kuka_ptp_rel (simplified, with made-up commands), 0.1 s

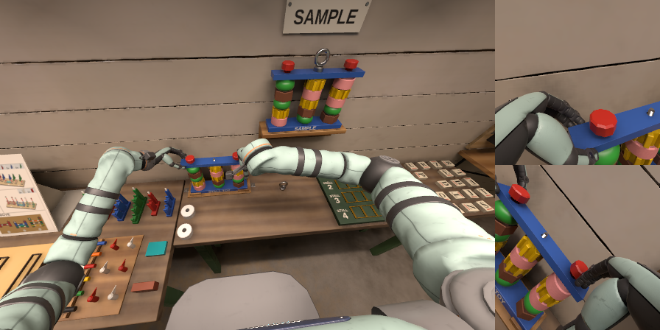R joints 63 37 -63 113 59 -101 105, 480 -34 194, 14 2 -99, 98 17 14, 68, tips 13 -2 105, 15 75 106, 4 81 106. L joints 26 34 -8 96 81 -73 54, 537 184 179, 0 -70 -72, -100 0 0, 31, tips 12 -18 104, 18 -61 105, 4 -62 105. Torso joints 353. Base. Head -6 46. Camera 90 -9 633, 67 -7 -74, -10 -99 0

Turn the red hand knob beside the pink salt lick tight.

R: PTP_REL {A1 0.66, A2 -1.78, A3 -0.23, A4 -1.59, A5 -0.02, A6 -0.40, A7 0.27}
R: GRIP(68.6)
L: PTP_REL {A1 0.08, A2 -0.03, A3 0.02, A4 -0.28, A5 0.10, A6 0.04, A7 -0.20}
L: GRIP(15.7)
